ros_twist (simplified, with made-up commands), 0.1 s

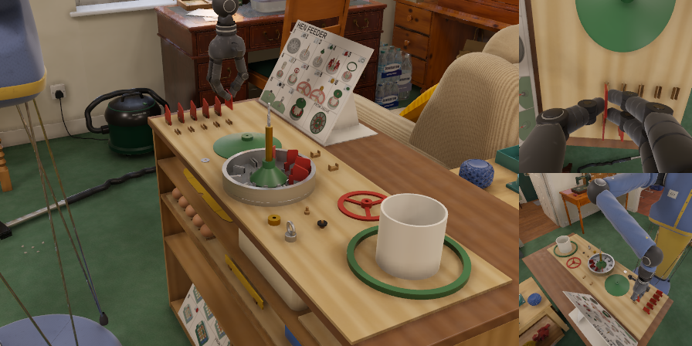R 707 143 111, 1 0 -100, -100 -3 -1, 0, tips 0 -11 176, 15 10 178, -15 11 177. Base. Camera 66 -1439 706, 38 81 -46, 90 -43 -1

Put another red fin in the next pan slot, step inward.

twist: {linear: {x: 0.020, y: -0.168, z: 0.055}, angular: {x: 0.00, y: 0.00, z: 0.00}}
gripper: {position: 0.000}
thumb: {thumb_x: 0.000, thumb_y: 0.000, thumb_z: 0.000}
index: {index_x: 0.000, index_y: 0.000, index_z: 0.000}
middle: {middle_x: 0.000, middle_y: 0.000, middle_z: 0.000}
cmd_vel: {linear: {x: 0.000, y: 0.000}, angular: {z: 0.00}}
